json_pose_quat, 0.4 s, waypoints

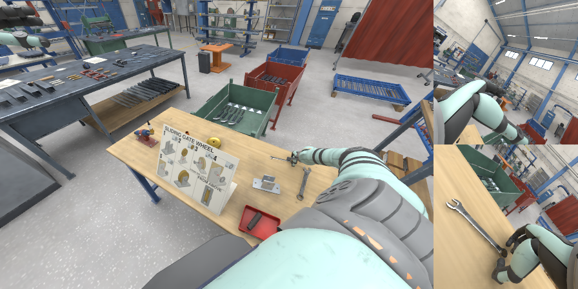R 317 -702 1, 0 0 -100, 70 -72 0, 17, tips 14 19 90, 14 60 92, 5 37 62. L 441 68 678, 20 -98 -5, -96 -19 -23, 81, tips 13 10 103, 18 -89 104, 3 -89 105. Base. Head -29 46. Camera 65 -41 713, 61 -33 -72, -48 -88 0
{"right": {"position": [0.317, -0.702, 0.001], "rotation": [0.001, -0.927, -0.376, 0.000], "gripper": 0.017, "thumb": [0.014, 0.019, 0.090], "index": [0.014, 0.060, 0.092], "middle": [0.005, 0.037, 0.062]}, "left": {"position": [0.441, 0.068, 0.678], "rotation": [0.371, 0.506, -0.519, 0.581], "gripper": 0.081, "thumb": [0.013, 0.010, 0.103], "index": [0.018, -0.089, 0.104], "middle": [0.003, -0.089, 0.105]}, "base": [0.000, 0.000, 0.000], "head": [-0.499, 0.799]}

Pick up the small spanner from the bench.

{"right": {"position": [0.316, -0.702, -0.007], "rotation": [0.000, -0.927, -0.375, 0.001], "middle": [0.005, 0.037, 0.063]}, "left": {"position": [0.440, 0.069, 0.678]}, "head": [-0.499, 0.797]}
